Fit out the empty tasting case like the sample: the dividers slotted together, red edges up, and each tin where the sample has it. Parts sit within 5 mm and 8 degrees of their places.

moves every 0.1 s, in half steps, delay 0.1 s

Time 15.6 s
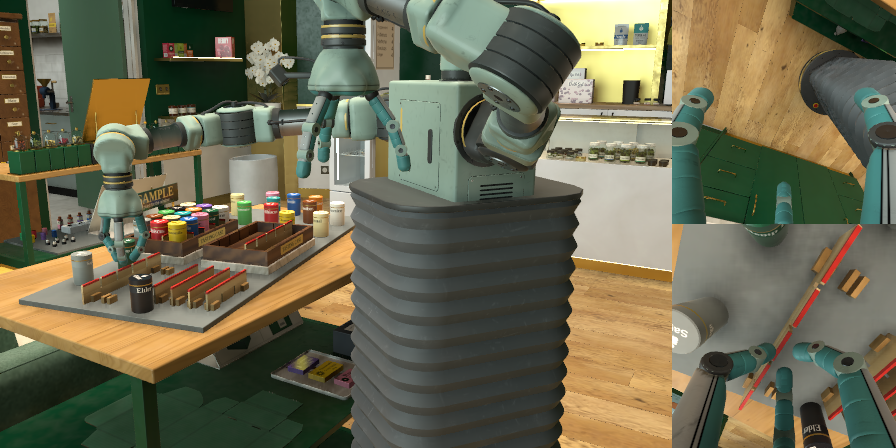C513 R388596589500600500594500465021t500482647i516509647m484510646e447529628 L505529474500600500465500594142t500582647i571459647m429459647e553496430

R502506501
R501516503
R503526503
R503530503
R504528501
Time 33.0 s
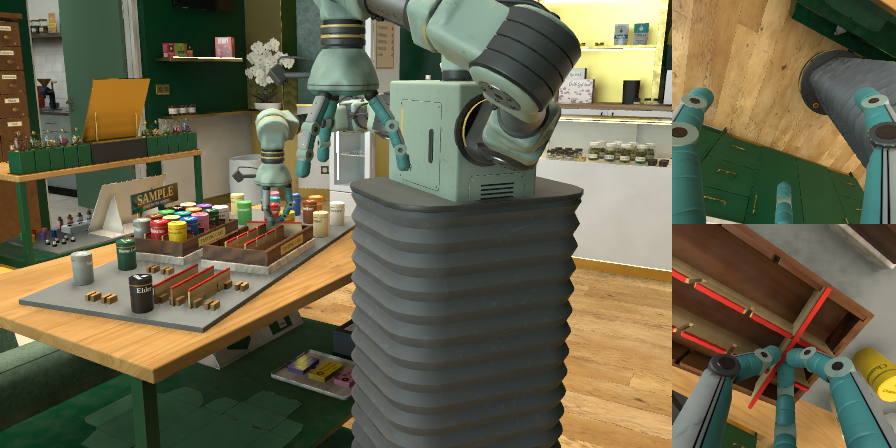C513 R462592661499600500535500594006t500488646i508507646m492507646e517530705 L504529474500600500465500594142t500582647i571459647m429459647e553496430

R471478392500552500500i507502501m493501501
R464492363500566500500i504500501m497501501
R460496349498574499500i501500501
R460498341498578499500e342450410
R460496341498580499500e346454395
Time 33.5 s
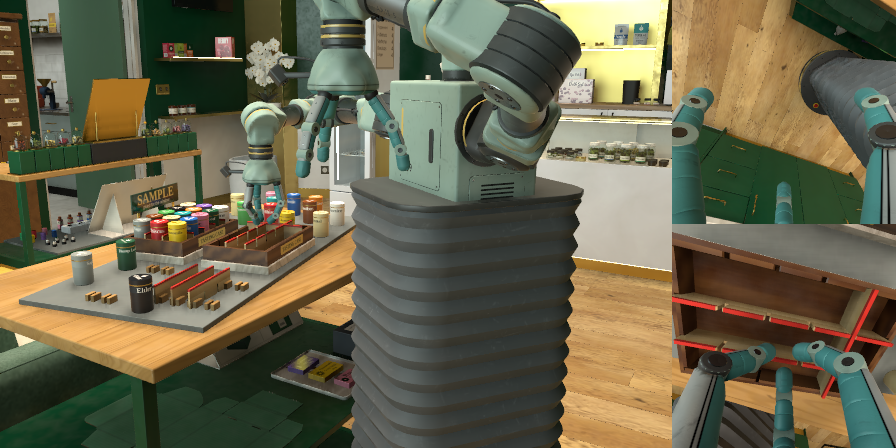C513 R456588640499600501566500575021t500482646i516509647m484509646e495524697 L504529474500600500465500594142t500582647i571459647m429459647e553496430

R460496341500582500500e352466378
R460496341500582500500e365482369
R461498339497580501500
R459498338497580501500
R458498340497580501500
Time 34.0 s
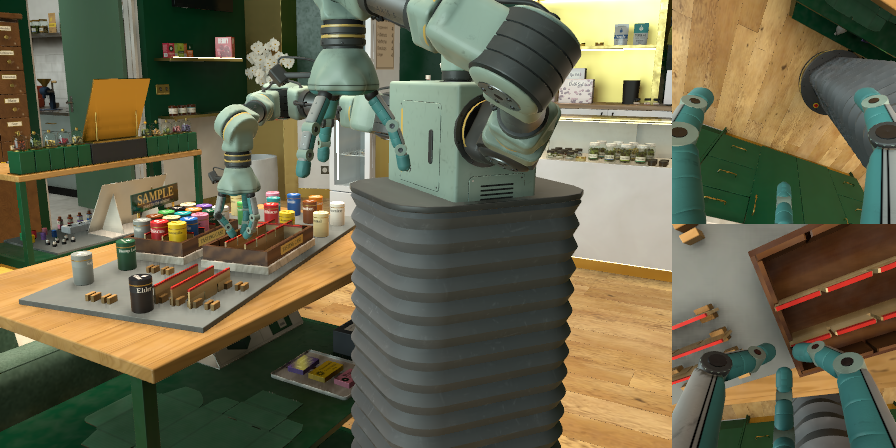C513 R447588606500600501596500527021t500482646i516509647m484509647e466517672 L504529474500600500465500594142t500582647i571459647m429459647e553496430

R461502345498578499500
R465516363497570501500
R472532388499558502500
R481540427499538502500
R490538459500522500500
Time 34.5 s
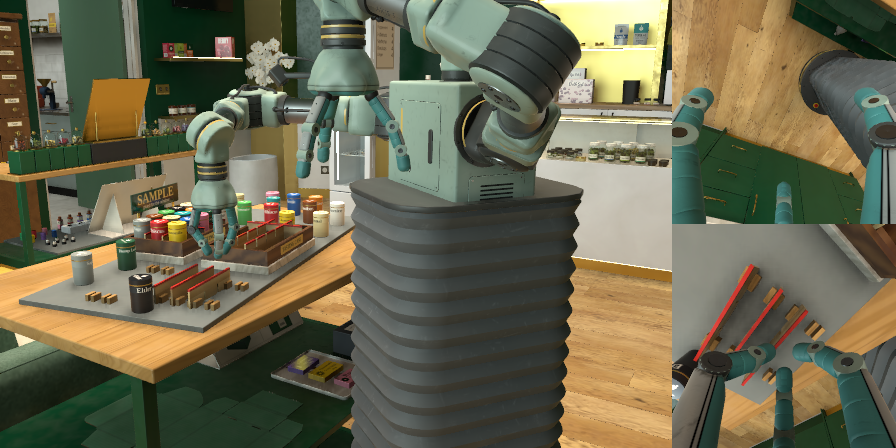C513 R439590575500600500597500474021t500482646i516509647m484509647e450521644 L504529473500600500465500594142t500582647i571459647m429459647e553496430

R497524484
R501512496497504501500
hold
hold
R501496503
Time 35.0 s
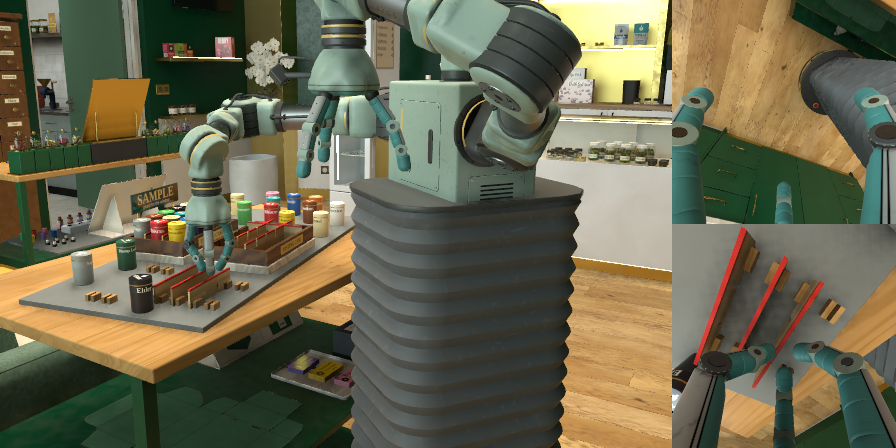C513 R438596569500600500594500465021t500482646i516509647m484509647e449526638 L505529474500600500465500594142t500582647i571459647m429459647e553496430

hold
hold
hold
R501496504
hold
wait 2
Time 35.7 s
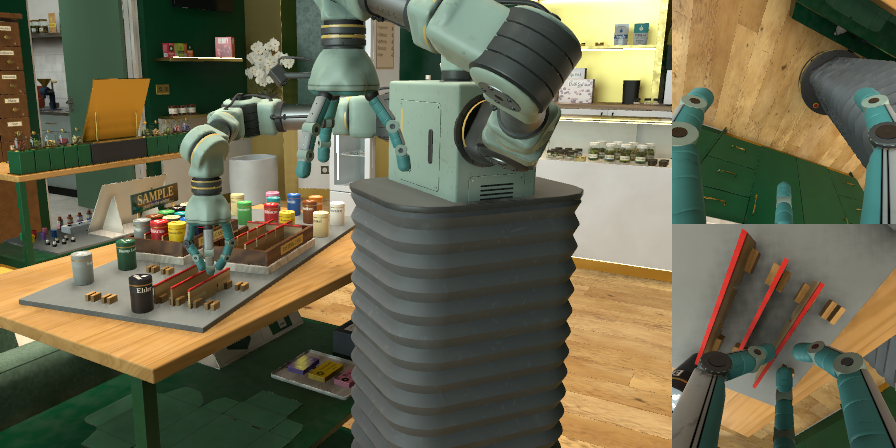C513 R438596570500600500594500465021t500482646i516509647m484509647e449526639 L504529474500600500465500594142t500582647i571459647m429459647e553496430

hold
R503508503
R503516503
R503526503
R501528503
R501530503
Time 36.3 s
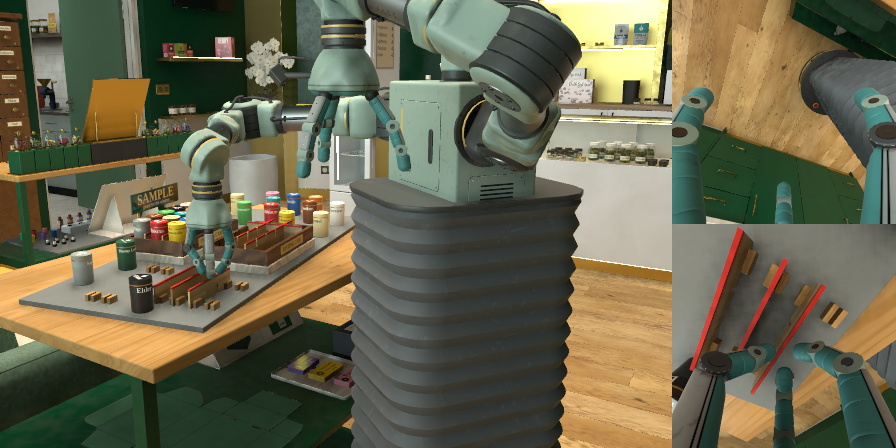C513 R438598570500600500594500465021t500482646i516509647m484509647e449527639 L504529474500600500465500594142t500582647i571459647m429459647e553496430

R501526503
R502516501
hold
hold
hold
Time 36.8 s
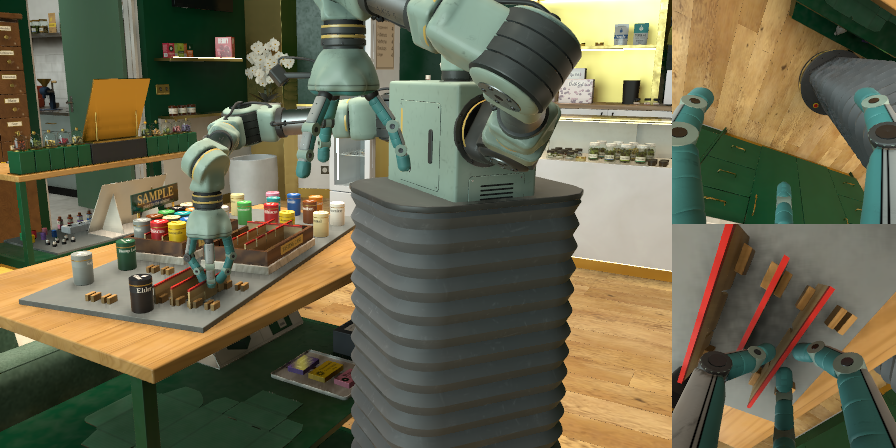C513 R438603570500600500594500465021t500482646i516509647m484509647e449530638 L504529474500600500465500594142t500582647i571459647m429459647e553496430

hold
hold
R503500503
hold
hold
R502498501
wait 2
Rt500504500i495497500m504497500
hold
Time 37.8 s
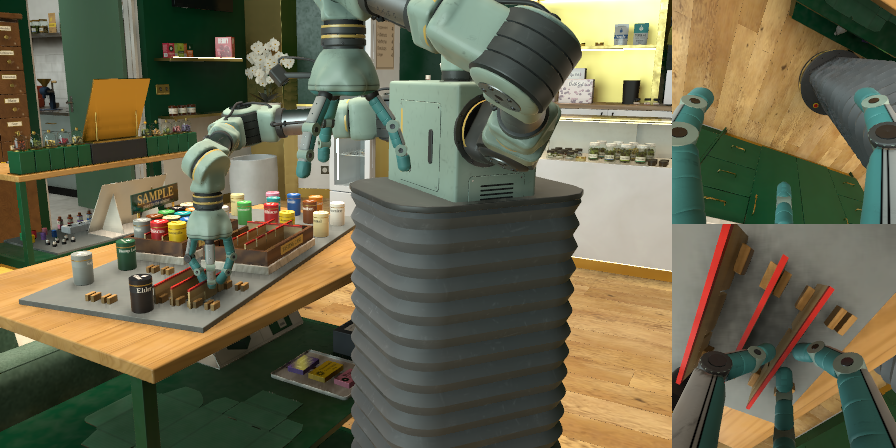C513 R438603570500600500594500465020t500482646i516509647m484509647e449530638 L504529474500600500465500594142t500582647i571459647m429459647e553496430

Rt500504500i495497500m504497500
Rt500504500i495497500m505497500
Rt500504500i495497500
Rt500504501i495497500m505498500
Rt500499500i494496499m501500500
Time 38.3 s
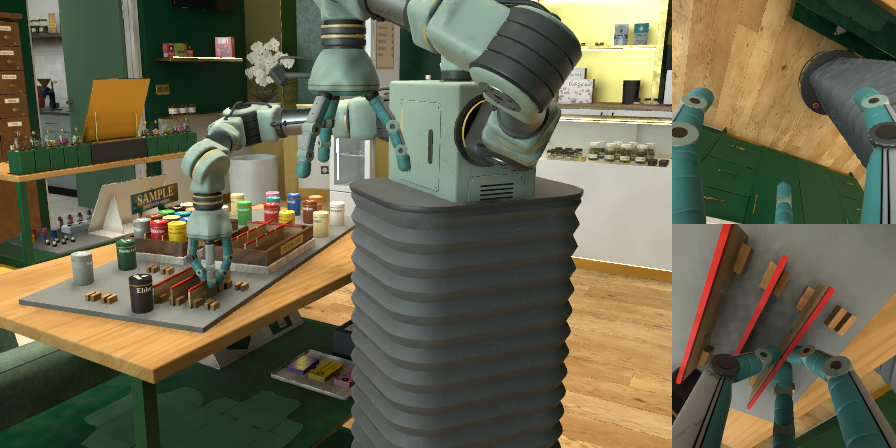C513 R438603570500600500594500465006t500488647i509506647m491506647e449530638 L504529474500600500465500594142t500582647i571459647m429459647e553496430

Rt500509495i489492492m511493493
Rt500518489i478487482m522487483
Rt500525483i472483473m529483474
R501490503t500524485i473484475m527484476
R503474503
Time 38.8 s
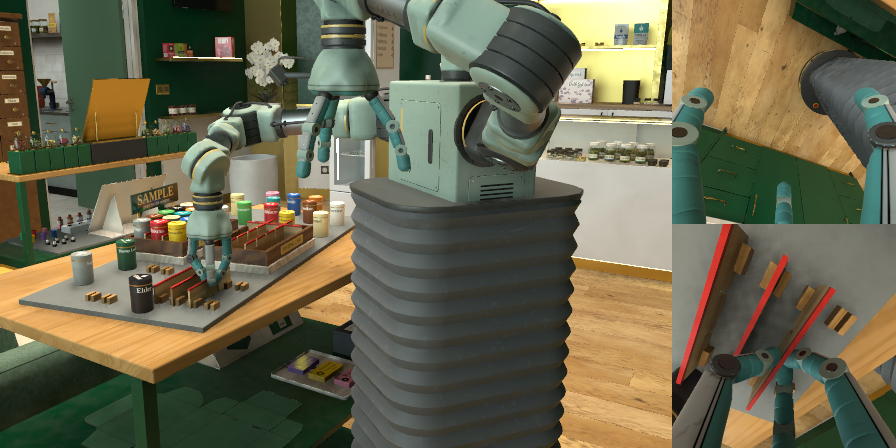C513 R438603570500600500594500465000t500490646i504503645m494504645e449530638 L504529474500600500465500594142t500582647i571459647m429459647e553496430

R505444510500496500500m527484477
R509412526500486500500
R515394553500470500500
R524396589500452500500
R533420622500434500500
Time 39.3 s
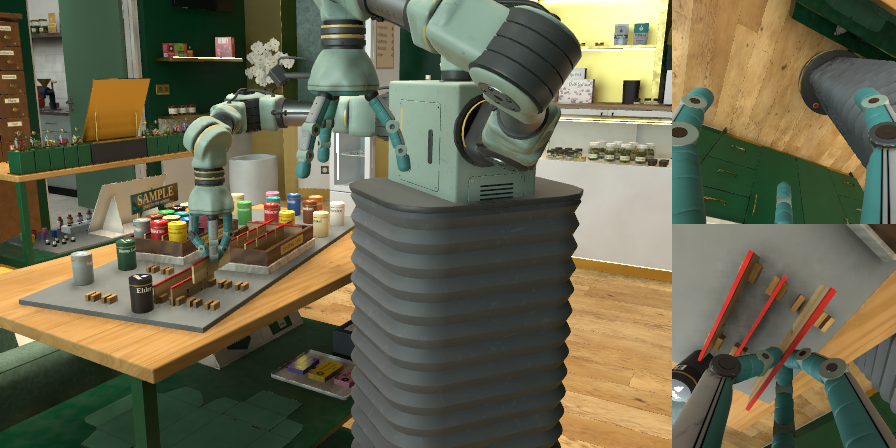C513 R439592573500600500596500471000t500490646i504504645m494504645e450523643 L504529473500600500465500594142t500582647i571459647m429459647e553496430

R538452644500420500500
R541478656501414498500
R542492658501410498500
R542496658503410499500
R542498658502408501500
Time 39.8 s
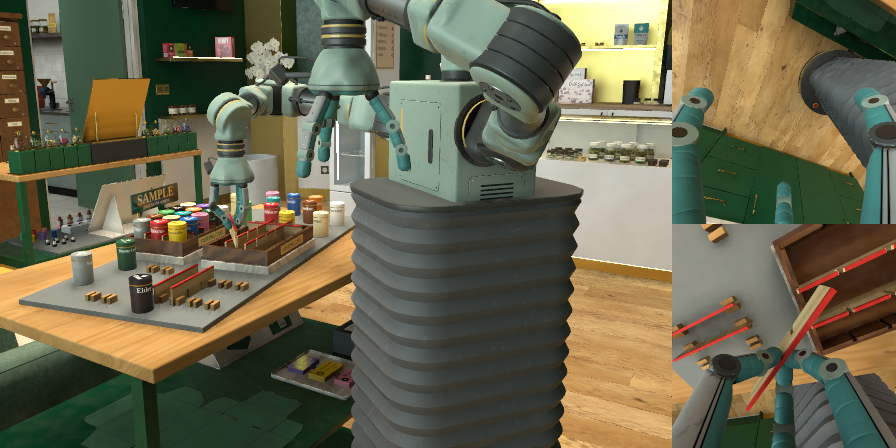C513 R445581602500600499597500525000t500490646i504504645m494504645e464515670 L505529474500600500465500594142t500582647i571459647m429459647e553496430

R542498658502408501500
R544498659500408500500
R541498649500414500500
R538498633500422500500
R530502604502438501500
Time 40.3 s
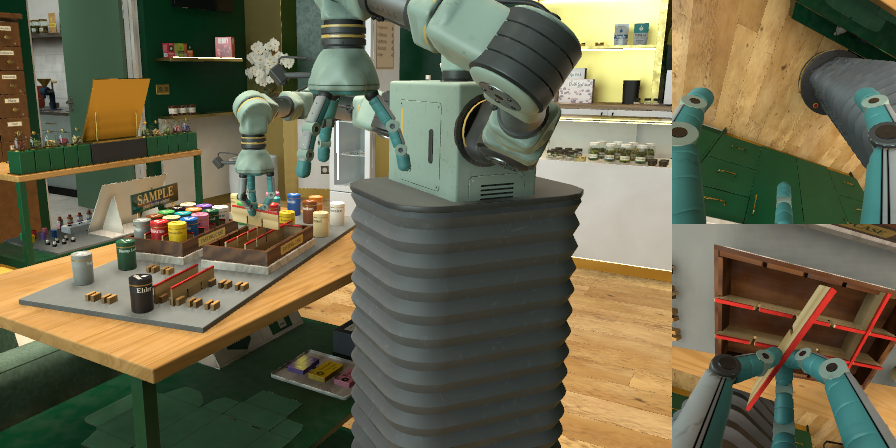C513 R454581638500600499557501582000t500490646i504504645m494504645e491521695 L505529474500600500465500594142t500582647i571459647m429459647e553496430

R520508569503458499500
R511512537503476499500
R505508516
R503502505502496501500
hold
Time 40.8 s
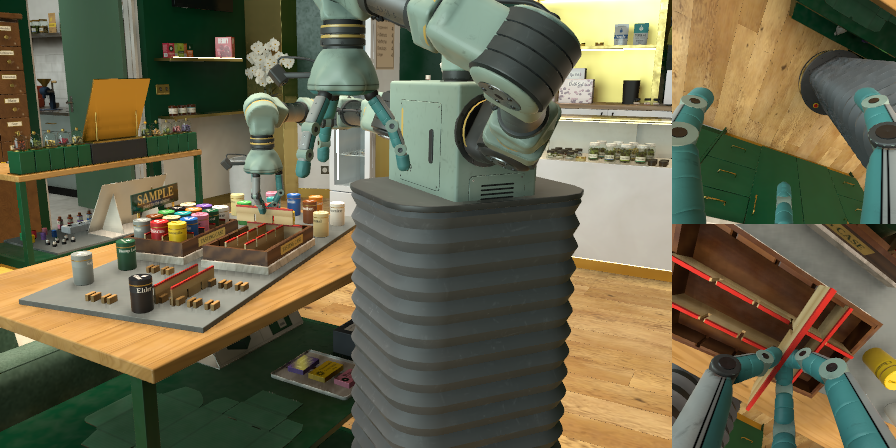C513 R457583650501600500535500593000t500490646i504504645m494504645e505527702 L504529474500600500465500594142t500582647i571459647m429459647e553496430

hold
hold
hold
hold
R501496496
hold
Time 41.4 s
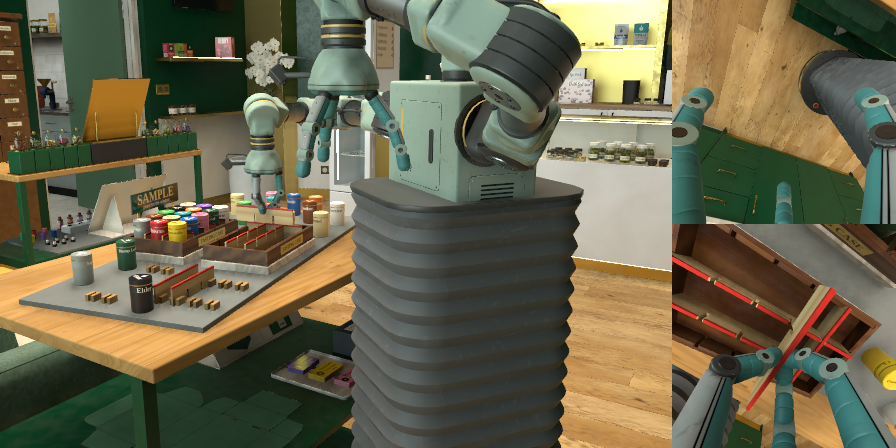C513 R457583650500600500535500594000t500490646i504504645m494504645e505527702 L504529474500600500465500594142t500582647i571459647m429459647e553496430

hold
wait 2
R504506499500498500500
R504514499
R506520500500496500500
R504520499
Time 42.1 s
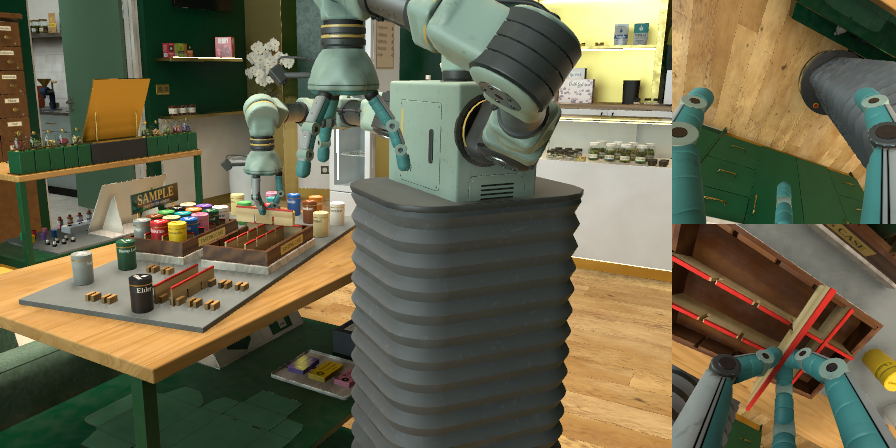C513 R457584650501600500535500594000t500490646i504504645m494504645e505527701 L504529474500600500465500594142t500582647i571459647m429459647e553496430

R504520501
R502520501
R502522501
R503524499
R503526499
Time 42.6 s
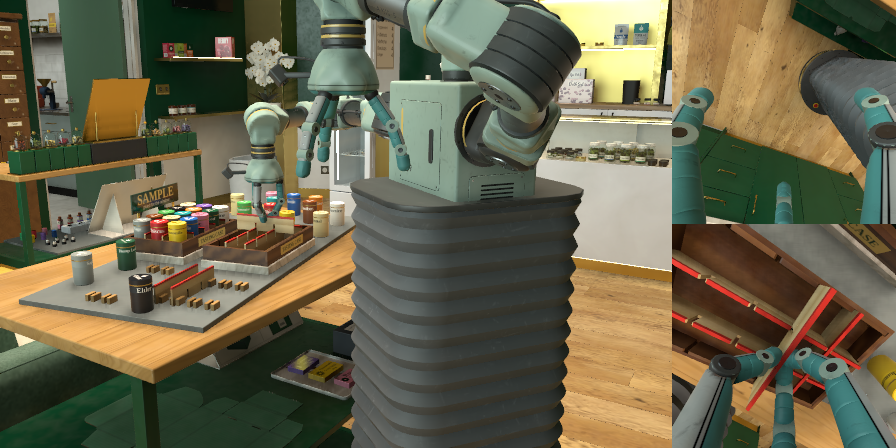C513 R458589650501600500534500594000t500490646i504504645m494504645e505527702 L504529474500600500465500594142t500582647i571459647m429459647e553496430

R503526499
R503526499
R501524498
R500514500
R501506498
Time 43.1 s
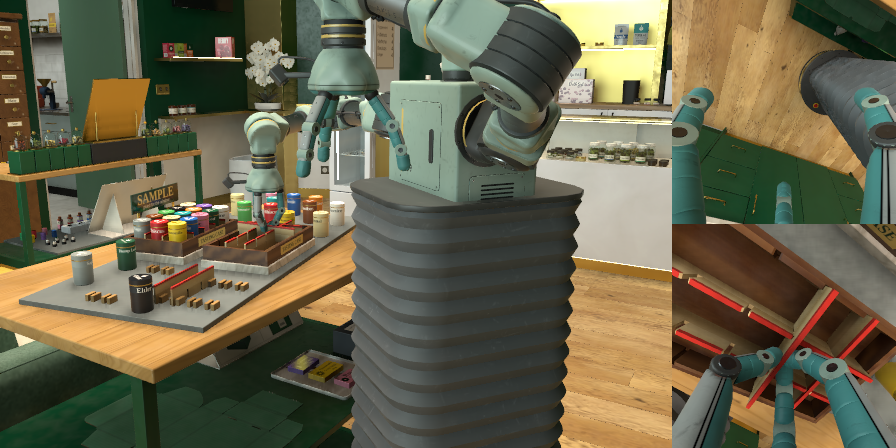C513 R458595650501600500534499594000t500490645i504504645m494504645e505527701 L504529474500600500465500594142t500582647i571459647m429459647e553496430

hold
R503498499
hold
Rt500517490i479486483m521487483
R503496499t500506497i492495495m508495495
R503492499t500499500i501500500m499500500
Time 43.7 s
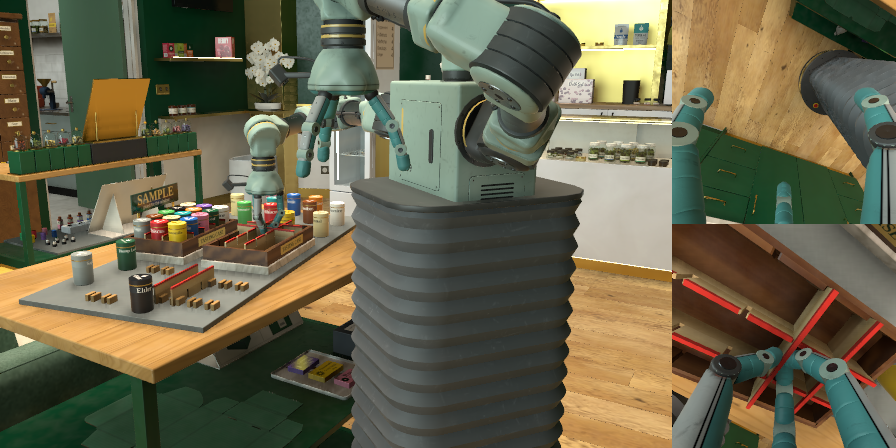C513 R458596650501600500534500594000t500490645i504504645m494504645e504527701 L504529474500600500465500594142t500582647i571459647m429459647e553496430

R503478499t500498500i502501500m498501500
R501464496500502500500t500497500i502501500m498501500
R495452482500510500500t500497499i503501499m497501499
R487452462500522500500t500494500i509504500m493503500
R473466426500542500500t500496501
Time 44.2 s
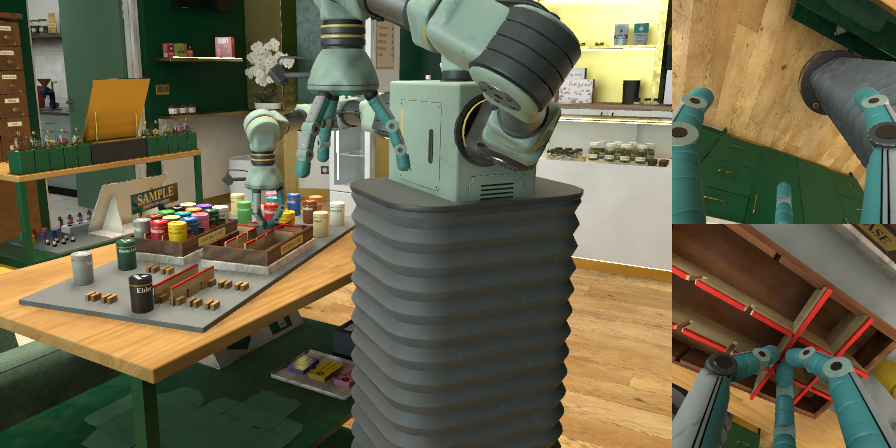C513 R457592649501600500535500594007t500486646i507506646m491506645e504527701 L504529474500600500465500594142t500582647i571459647m429459647e553496430

R460480395500562500500i506502501m495502501e388454442
R450492367500578500500e362442419
R444496352500588500500i501500500
R444498346501592503500i501500500
R444498344499594502500
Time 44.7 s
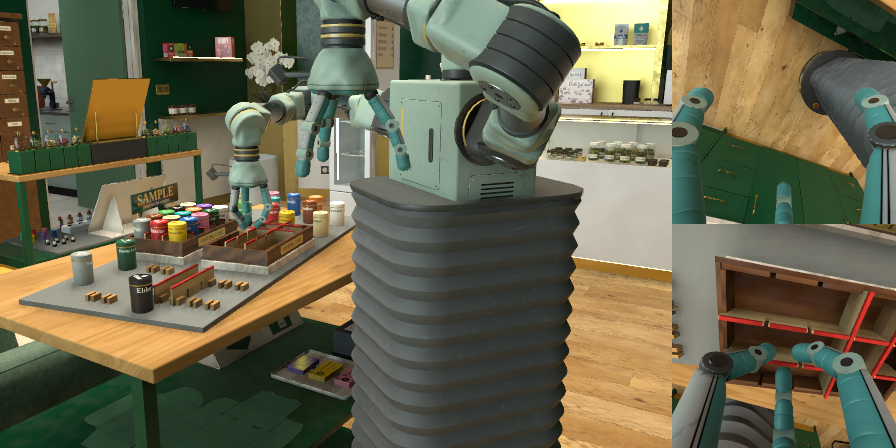C513 R449588628501600500571499571020t500482647i515509646m485509646e482518689 L504529474500600500465500594142t500582647i571459647m429459647e553496430

R444498344499594502500
R442498345497594501500
R442498345499594502500
R442502350499592502500
R450516365499582502500
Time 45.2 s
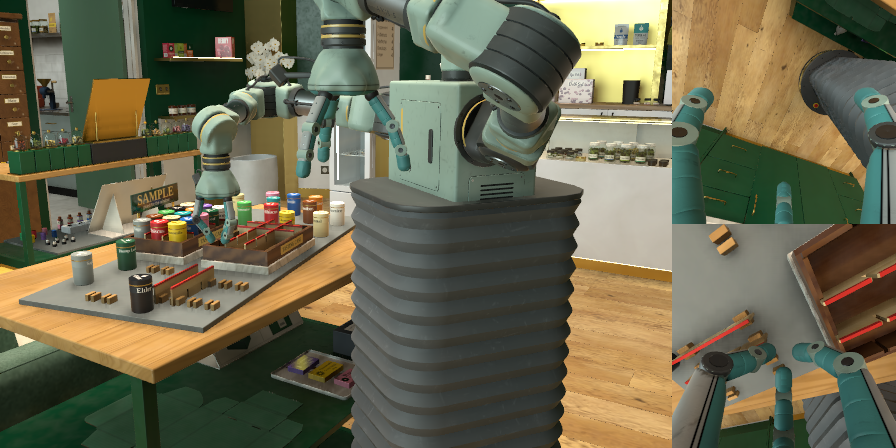C513 R437588595500600501599500511020t500482647i516509646m485509646e458516661 L504529474500600500465500594142t500582647i571459647m429459647e553496430

R460534389497568501500
R475542427497546501500
R485538460497528501500
R494524486
hold
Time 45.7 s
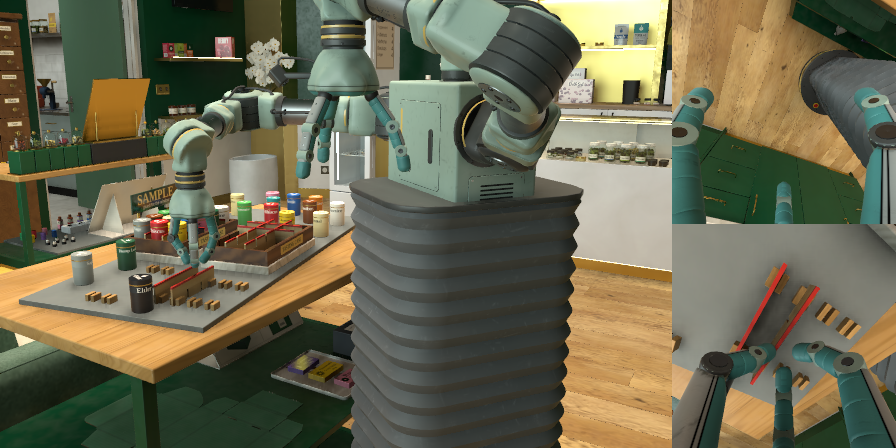C513 R429594573500600500594500466020t500482647i516509646m484509646e449522640 L504529473500600500465500594142t500582647i571459647m429459647e553496430

R501500503500500500500
hold
hold
R503508503
R503516503
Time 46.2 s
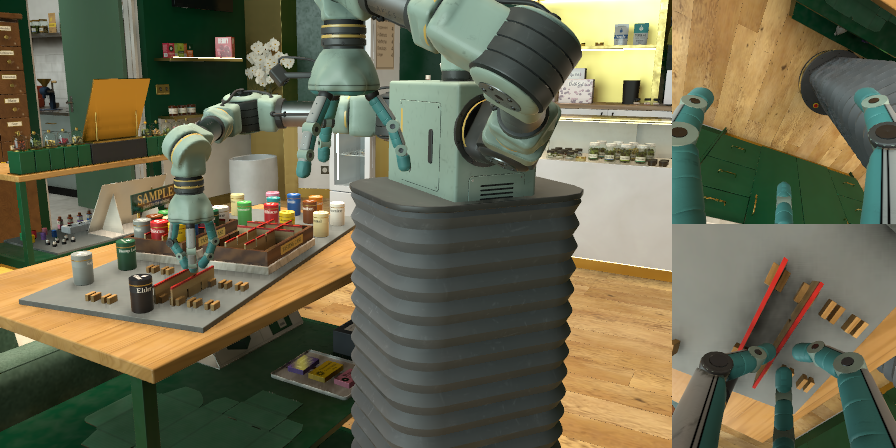C513 R428596573500600500594500465020t500482647i516509646m484509646e449523639 L504529474500600500465500594142t500582647i571459647m429459647e553496430

R503526505
R503528503
R501528503
R502526501
R501516503
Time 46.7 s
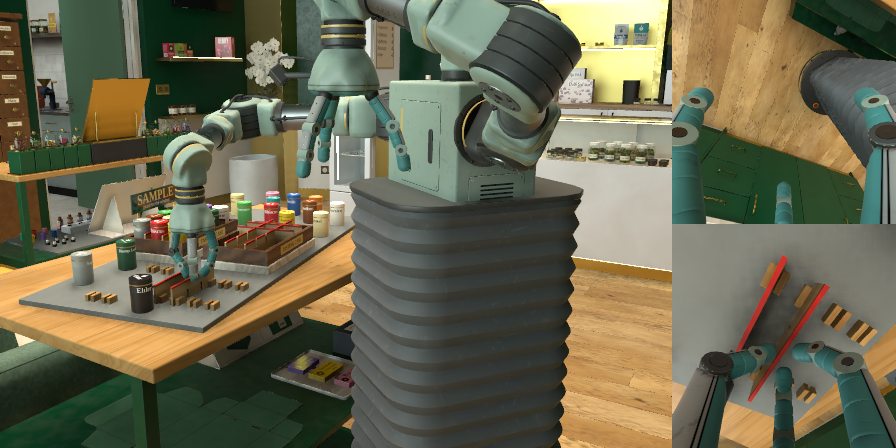C513 R429601573500600500594500465020t500482647i516509646m484509646e449526639 L504529474500600500465500594142t500582647i571459647m429459647e553496430

R502508501
hold
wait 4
R501496503
R503496505
hold
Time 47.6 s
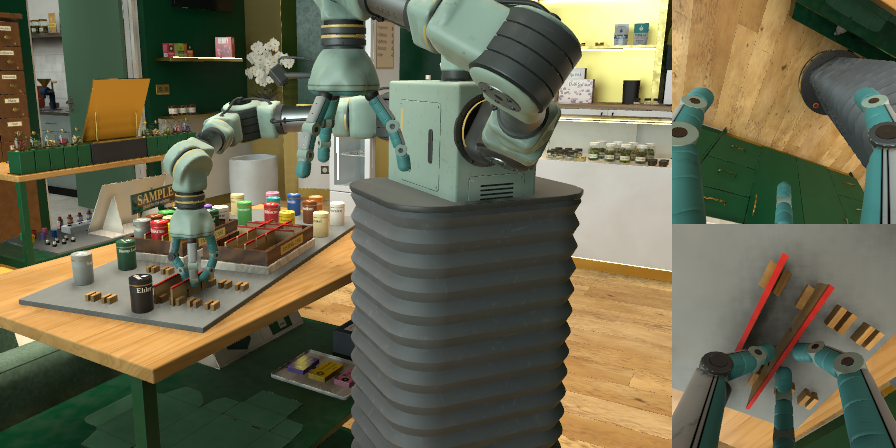C513 R428603573500600500594500465020t500482647i516509646m484509646e449528639 L504529474500600500465500594142t500582647i571459647m429459647e553496430

R503498503
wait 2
Rt500505500i496498501m503498501
hold
Rt500506500i496497500m504498500
Rt500506500i494497500m505497500
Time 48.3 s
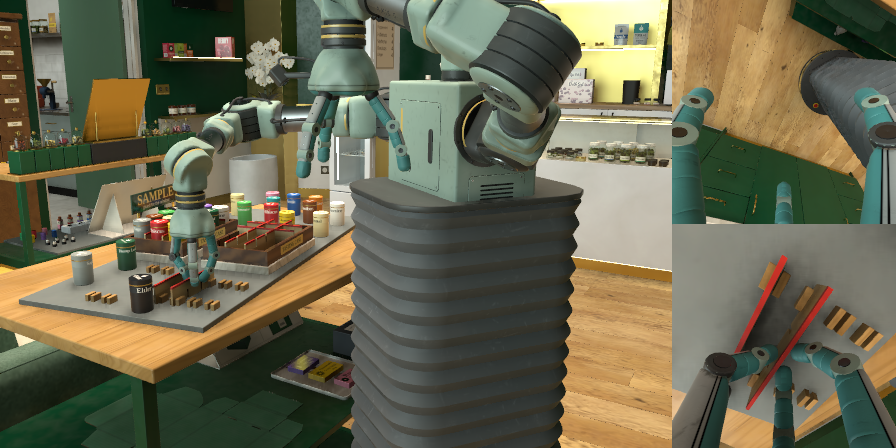C513 R429603573500600500594500465015t500486647i514508647m486508647e449528639 L504529474500600500465500594142t500582647i571459647m429459647e553496430

Rt500505500i494497500m505498500
Rt500500499i494497499m501500499
Ri494496499
Rt500512494i488492492m512492493
Rt500522488i479486482m523486484
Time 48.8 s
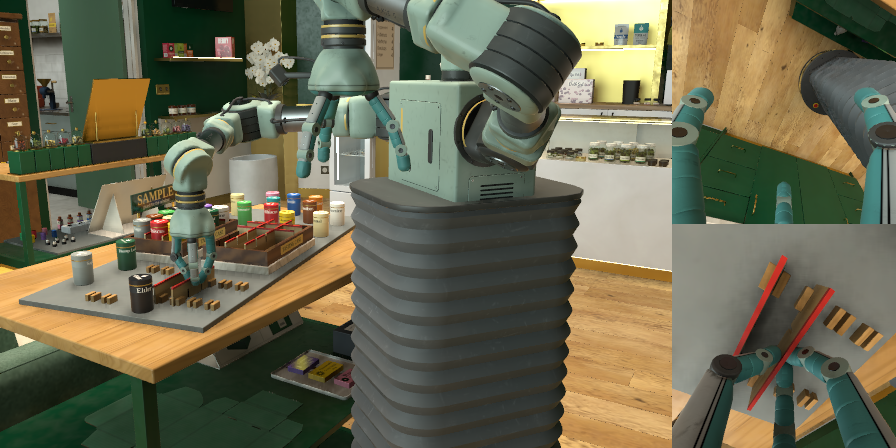C513 R429603573500600500594500465006t500488647i508506648m490506647e449528639 L504529474500600500465500594142t500582647i571459647m429459647e553496430

Rt500528483i473482474m529482476
R501488503m527483477
R504474501t500525484
R508446509500494500500
R512414523500486500500
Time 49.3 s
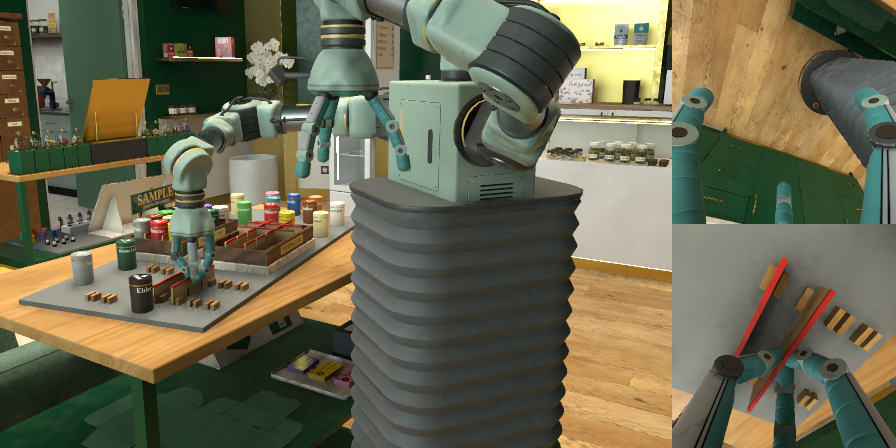C513 R428602574500600500594500465000t500491646i504505646m494505645e449527639 L504529474500600500465500594142t500582647i571459647m429459647e553496430

R520396548500466500500e517428545
R531394581500446500500
R545418611500424500500
R554448634500410500500
R559476646501400498500
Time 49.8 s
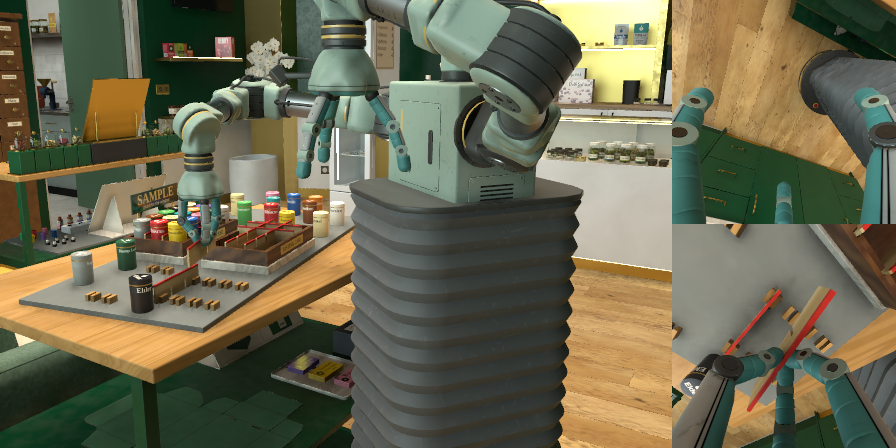C513 R433584584500600500600500491000t500491646i504505646m494505645e454514651 L505529473500600500465500594142t500582647i571459647m429459647e553496430

R559492651501396498500
R559496651501394498500
R560498649500394500500
R558498642502398501500
R555498633502404501500
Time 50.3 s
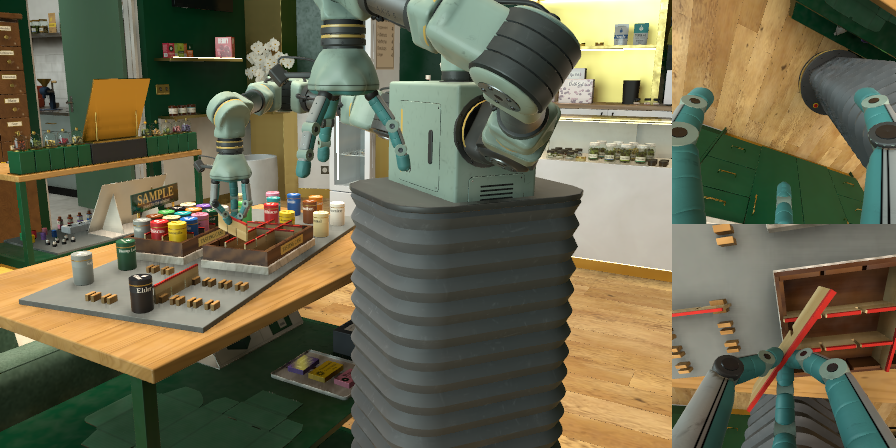C513 R444581616500600500580500560000t500491646i504505646m494505645e473513680 L504529474500600500465500594142t500582647i571459647m429459647e553496430

R545502609502420501500
R534510580501442498500
R520512548501464498500
R510508522
hold
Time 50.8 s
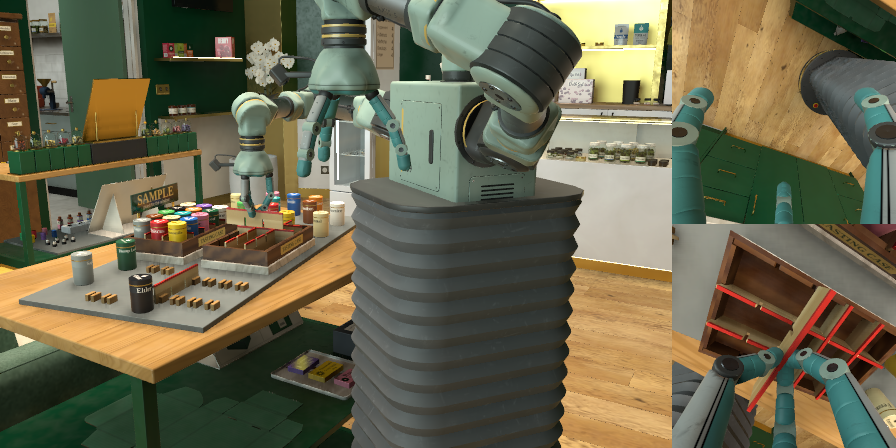C513 R453583638500600500538501592000t500491646i504505646m494505645e493521696 L505529474500600500465500594142t500582647i571459647m429459647e553496430

R502498501502498501500
hold
hold
hold
R501506498
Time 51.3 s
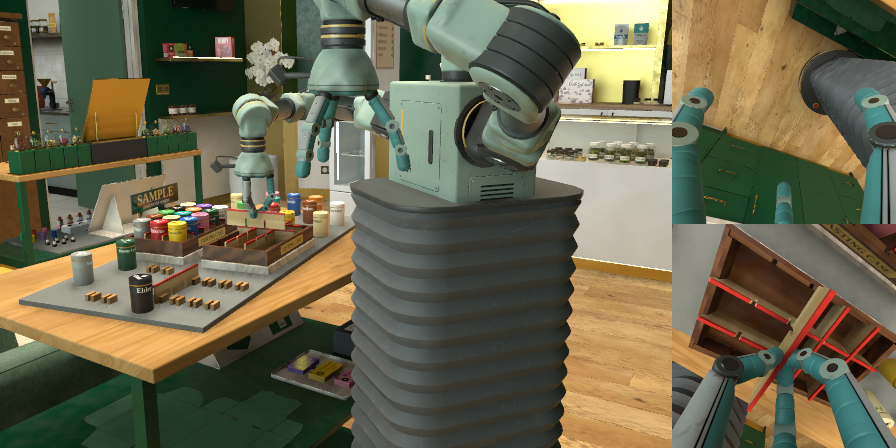C513 R453583639500600500535500594000t500491646i504505646m494505645e493522696 L504529474500600500465500594142t500582647i571459647m429459647e553496430

R501516496
R501522496500498500500
R503522499
R503520499
R502520501
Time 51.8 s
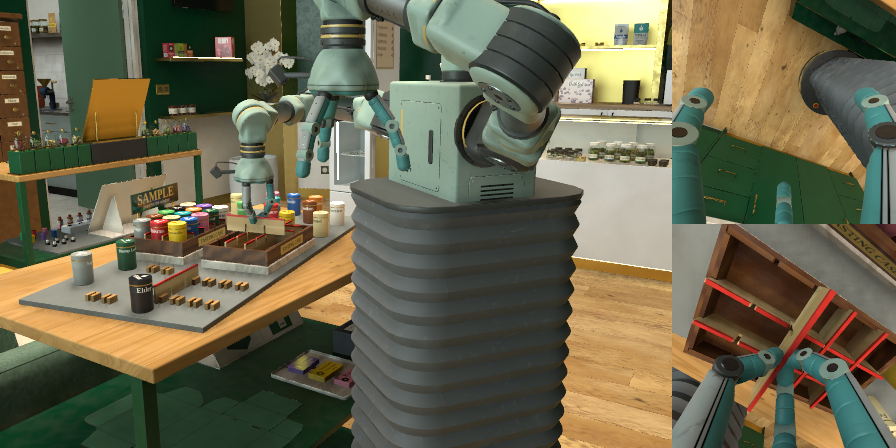C513 R453587638500600500535500594000t500491646i504505646m494505645e493522696 L504529474500600500465500594142t500582647i571459647m429459647e553496430

R503522499
R502524501
R503526499
R502528501
R500528500
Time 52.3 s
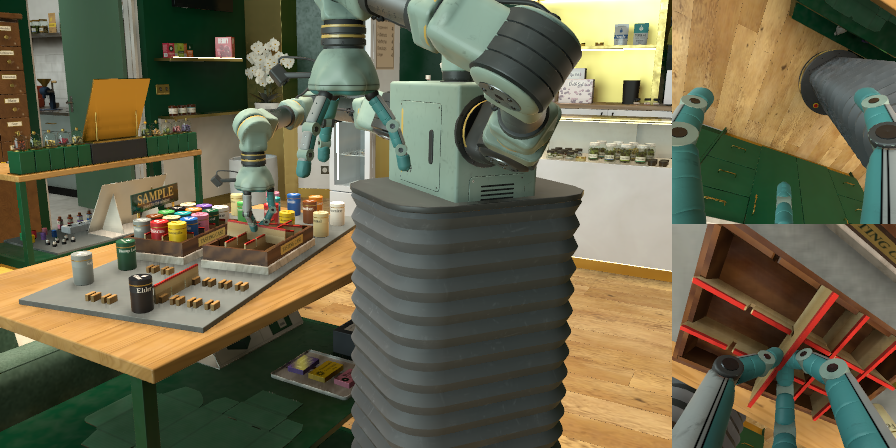C513 R453592638500600500535500594000t500491646i504505646m494505645e492523695 L505529474500600500465500594142t500582647i571459647m429459647e553496430

R502526501
R502514501
hold
hold
hold
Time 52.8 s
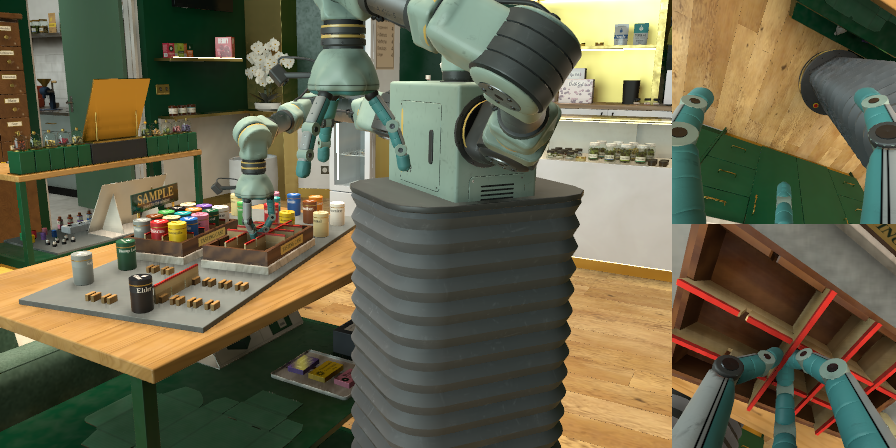C513 R453596638500600500535500594000t500491646i504505646m494505645e492523695 L504529474500600500465500594142t500582647i571459647m429459647e553496430

hold
R502498501t500519488i479486482m521487484
R502494501t500507497i492495495m508495496
R502480501t500499500i501500500m499500500
R501466498500502500500t500498500i502501500m498501500
R494452486499510502500t500497499i502501499m497501499
R484452465500524500500t500497499i503501499m497501499
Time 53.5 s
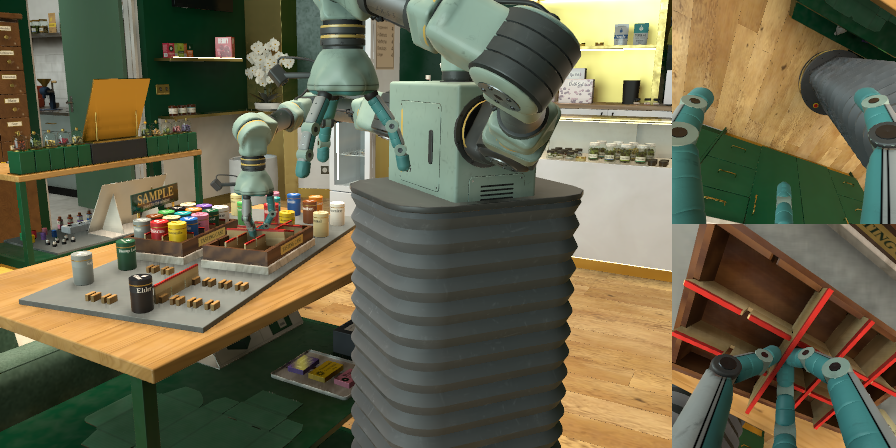C513 R453593638500600500535500594005t500488647i507506646m492506645e492523695 L504529474500600500465500594142t500582647i571459647m429459647e553496430

R465462432500548500500t500494500i508503500m493503501
R445478401500570500500i510501500m492500501
R428488370499590502500i507498499m493495500
R413490345498600506500i504488498m492482500
R410492333499606504500i501485497m492475500e376484369
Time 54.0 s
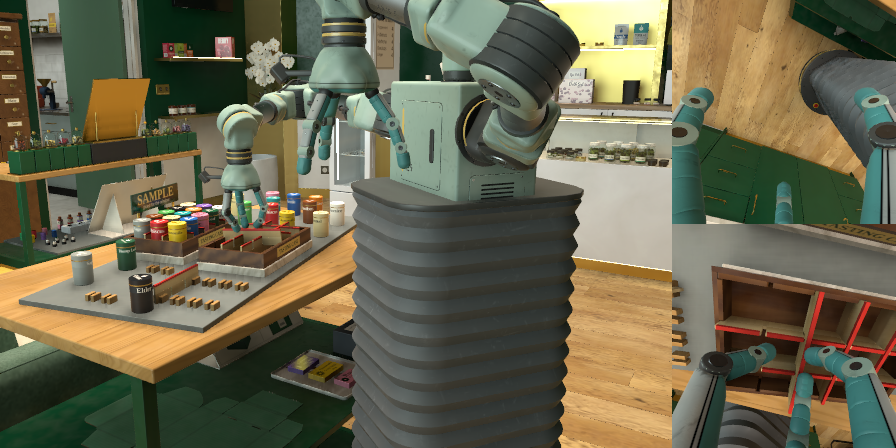C513 R446589628501600502566498576038t500482647i517523648m489533646e479518686 L505529476500600500465500594142t500582647i571459647m429459647e553496430

R411492331498608506500i499494499m493471499e390490363
R418496342497610501500i498497501m498483499
R426504357497608503500i498500501m502497500
R432516376497600503500m502502501
R441532393497586501500
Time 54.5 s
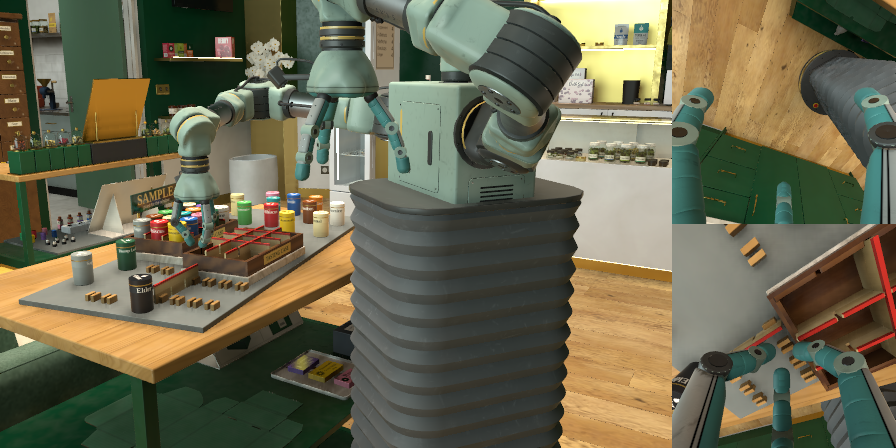C513 R426588590500600501600500502021t500482647i517509647m483508646e456516657 L504529473500600500465500594142t500582647i571459647m429459647e553497430

R458542422499562502500
R473540447499540502500
R488524473499520502500
R497510491
hold
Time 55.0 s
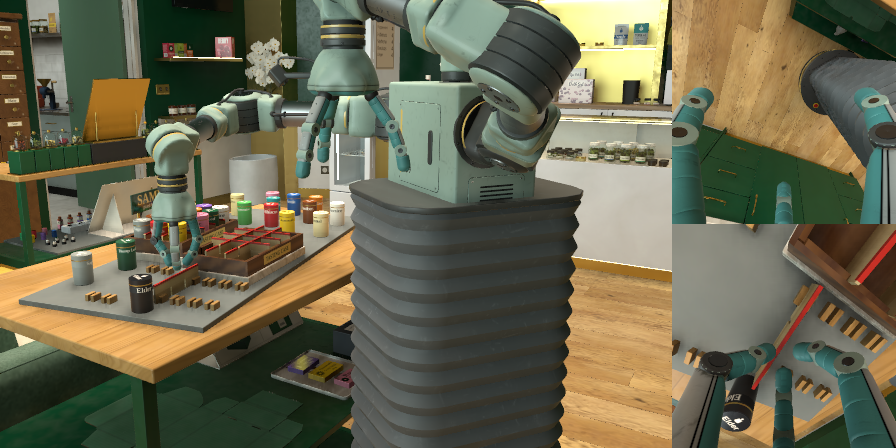C513 R419596577500600501594500465022t500482647i516509647m483509647e449523639 L504529473500600500465500594142t500582647i571459647m429459647e553496430

hold
hold
R501508503
R502516501
R502526501
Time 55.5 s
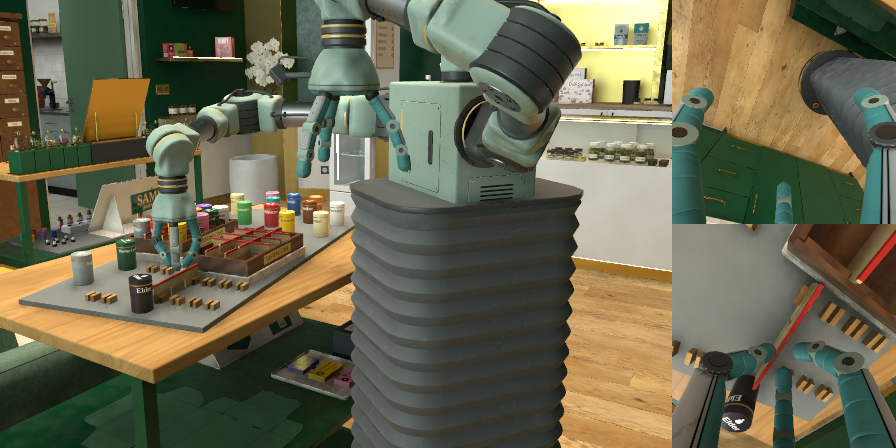C513 R419596577500600500594500465022t500482647i516509647m483509647e449523639 L505529474500600500465500594142t500582647i571459647m429459647e553496430

R502528501
R502528501
R502524501
R504516501
hold
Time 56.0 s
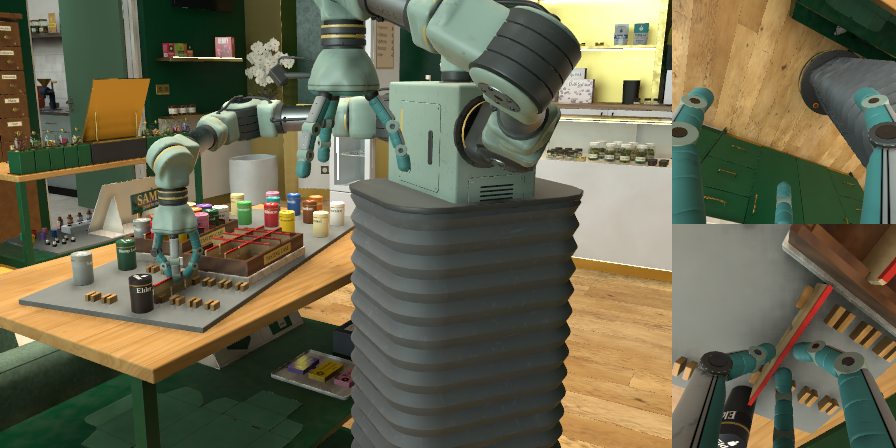C513 R419602577500600500594500465021t500482647i516509647m483509647e449527639 L504529474500600500465500594142t500582647i571459647m429459647e553496430

hold
R501498503
hold
Rt500504500i496498500m504498500
Rt500505500
Rt500505500i496497500m505498500
Rt500505500i495497500m505497500
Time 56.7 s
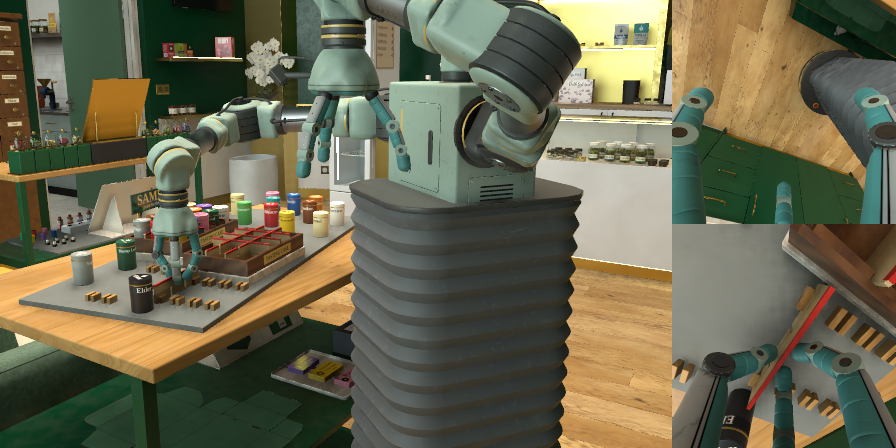C513 R419603577500600500594500465016t500485647i514508647m486508647e449527639 L504529474500600500465500594142t500582647i571459647m429459647e553496430

Rt500505500i495497500m505497500
Rt500505500i495497500m505497500
Rt500500499i495497499m500500499
Rt500499499i494496499
Rt500508497i493495496m508495496
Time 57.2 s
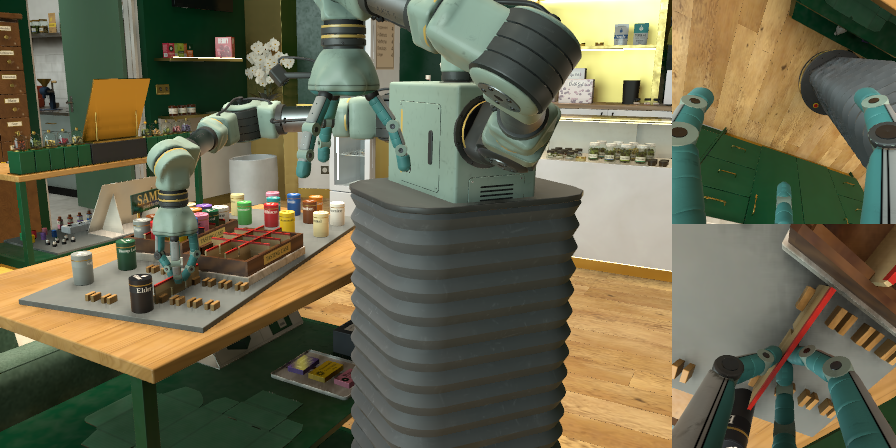C513 R419603577500600500594500465006t500489648i509506648m491506648e449527639 L504529474500600500465500594142t500582647i571459647m429459647e553496430

Rt500519491i484489488m520488488
Rt500526484i476484478m528483478
Rt500527482i473482475m528482475
R502494501t500526483i472483474
R504482501
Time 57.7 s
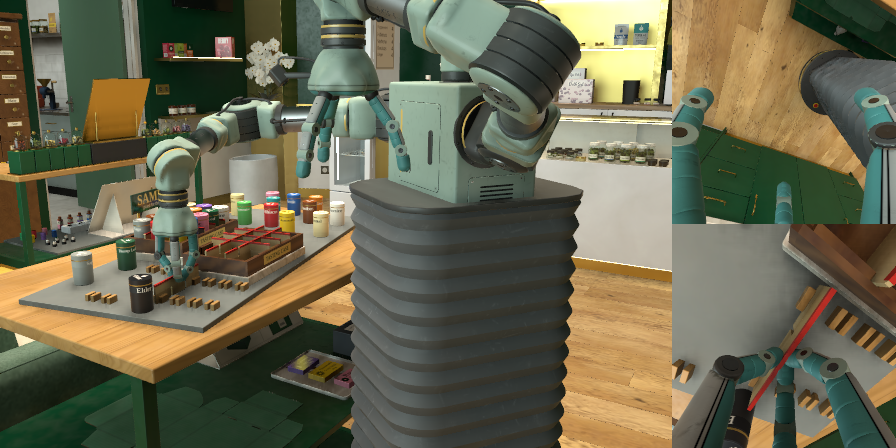C513 R419603577500600500594500465000t500491646i505505646m495505645e449527639 L504529474500600500465500594142t500582647i571459647m429459647e553496430

R506462502500498500500
R511428512500490500500
R517402524500478500500
R532392550500456500500
R547404576500434500500
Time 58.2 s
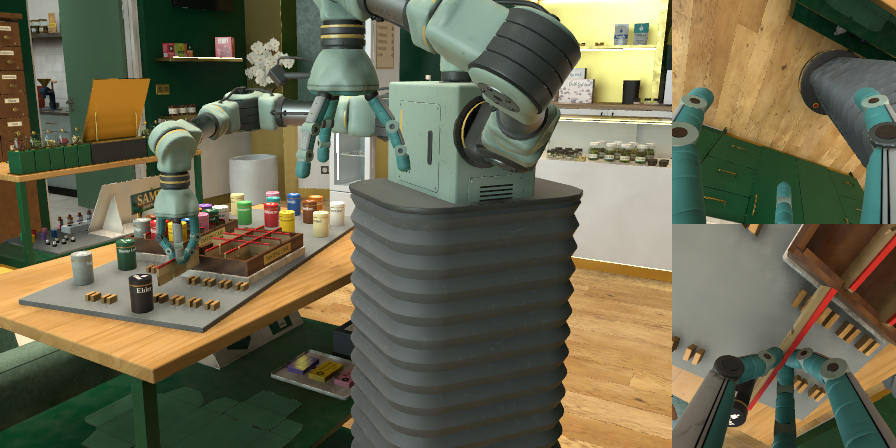C513 R420592579499600500596501472000t500491646i505505646m495505645e450522641 L504529473500600500465500594142t500582647i571459647m429459647e553496430

R562436601500412500500
R571466615501398498500i473483475
R577490623501392498500
R576500625503390499500
R581506628503390497500i474484476m528484476
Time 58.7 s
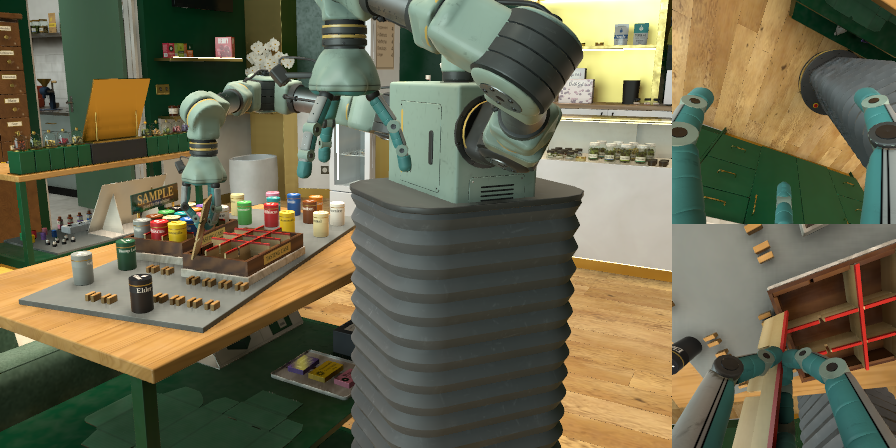C513 R433580599498600499593502537000t500493645i502500643m496503644e459512662 L505529473500600500465500594142t500582647i571459647m429459647e553496430

R575500620503392499500t500523485i477487479
R567500607503402499500i476487479
R556500587503416499500e571510568
R540506561503440499500
R526512538501462498500t500524483
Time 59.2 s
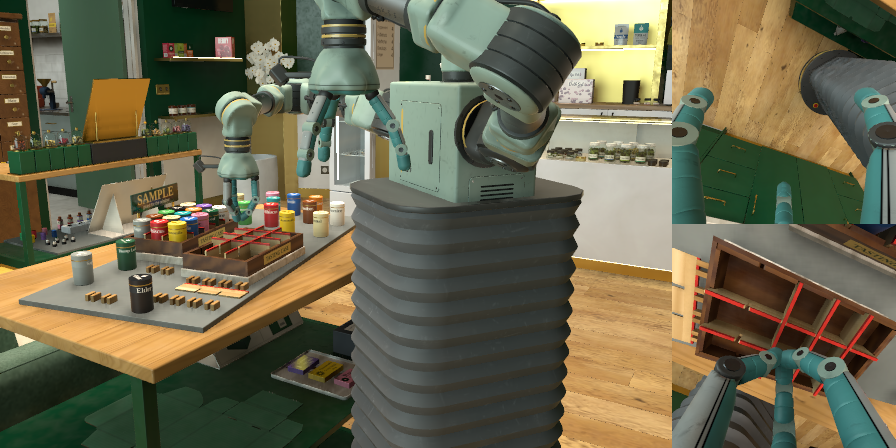C513 R447581623499600500547501588000t500492646i503500643m495503645e477515684 L505529474500600500465500594142t500582647i571459647m429459647e553496430

R513512519501480498500
Rt500519488i481490485m522487483
Rt500512493i489494492m514491490
Rt500506497i497498498m506496496
Rt500501499i502501501m500499499
R503496497
